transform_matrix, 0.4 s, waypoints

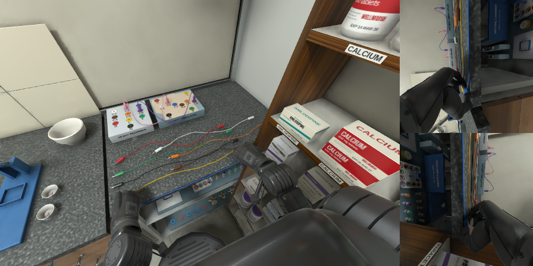R 328 -349 2, 46 -58 -67, 82 57 7, 2, tips 17 34 105, 19 59 107, 6 44 64, -10 41 57, -22 41 52. L 304 156 2, 42 62 -66, -86 51 -7, 2, tips 17 -34 105, 19 -58 107, 7 -44 63, -10 -41 57, -22 -41 52. Base. Camera 65 -30 537, 62 -25 -74, -37 -93 0
right matrix: -0.338 0.822 0.459 0.328 0.586 0.565 -0.580 -0.349 -0.736 0.073 -0.673 0.002; gripper: 0.002; thumb: 0.017 0.034 0.105; index: 0.019 0.059 0.107; middle: 0.006 0.044 0.064; ring: -0.010 0.041 0.057; little: -0.022 0.041 0.052
left matrix: -0.291 -0.859 0.421 0.304 -0.599 0.506 0.621 0.156 -0.747 -0.071 -0.662 0.002; gripper: 0.002; thumb: 0.017 -0.034 0.105; index: 0.019 -0.058 0.107; middle: 0.007 -0.044 0.063; ring: -0.010 -0.041 0.057; little: -0.022 -0.041 0.052
base: 0.000 0.000 0.000

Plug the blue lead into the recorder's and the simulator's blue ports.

right matrix: -0.304 0.845 0.440 0.355 0.639 0.524 -0.564 -0.342 -0.707 0.109 -0.699 0.027; gripper: 0.000; thumb: 0.018 0.043 0.103; index: 0.020 0.052 0.104; middle: 0.006 0.044 0.063; ring: -0.010 0.043 0.056; little: -0.022 0.042 0.051
left matrix: -0.286 -0.848 0.446 0.337 -0.654 0.513 0.556 0.155 -0.701 -0.133 -0.701 0.030; gripper: 0.000; thumb: 0.019 -0.040 0.103; index: 0.020 -0.053 0.104; middle: 0.007 -0.045 0.062; ring: -0.011 -0.044 0.055; little: -0.022 -0.042 0.051
